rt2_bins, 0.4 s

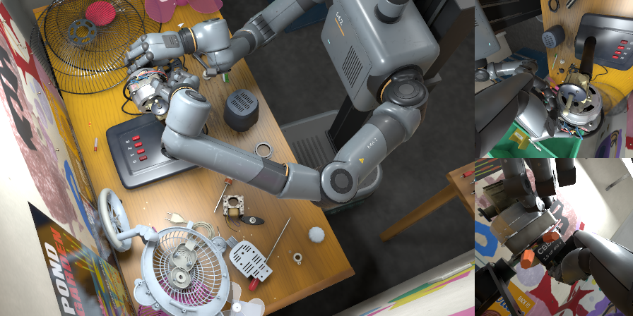R 677 -88 394, 84 -8 -54, 54 18 82, 0, tips 15 43 123, 24 48 124, 6 48 121, -14 43 56. L 622 -4 438, 49 -82 -30, 73 20 65, 0, tips 17 -34 107, 25 -53 108, 6 -44 65, -13 -41 58. Base. Camera 675 587 1384, -16 -35 -93, -94 33 4

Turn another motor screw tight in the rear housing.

0 128 128 128 128 128 128 255 128 128 128 128 128 128 128 128 128 128 128 128 129 129 130 130 207 140 244 128 129 128 129 123 129 128 128 134 128 129 132 128 128 128
